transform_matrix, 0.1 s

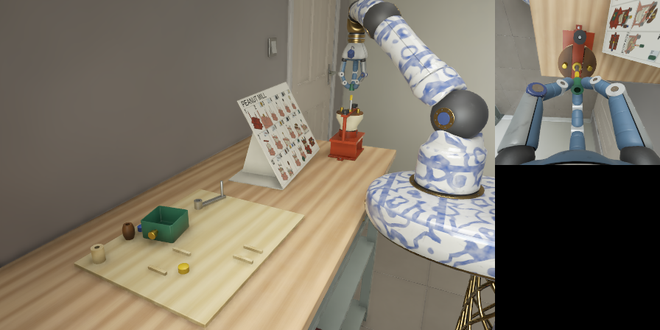R 412 -457 268, 1 1 -100, 91 -42 0, 14, tips 0 -15 146, 13 7 146, -12 7 146. Base. Camera 76 927 475, 46 -81 -35, -87 -49 -2
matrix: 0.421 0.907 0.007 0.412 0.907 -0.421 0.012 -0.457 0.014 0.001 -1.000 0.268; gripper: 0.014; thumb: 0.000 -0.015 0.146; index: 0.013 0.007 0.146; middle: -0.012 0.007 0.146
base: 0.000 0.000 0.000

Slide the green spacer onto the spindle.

matrix: 0.421 0.907 0.008 0.412 0.907 -0.421 0.008 -0.457 0.011 0.004 -1.000 0.261; gripper: 0.001; thumb: 0.000 -0.005 0.141; index: 0.000 -0.001 0.138; middle: 0.000 0.000 0.139
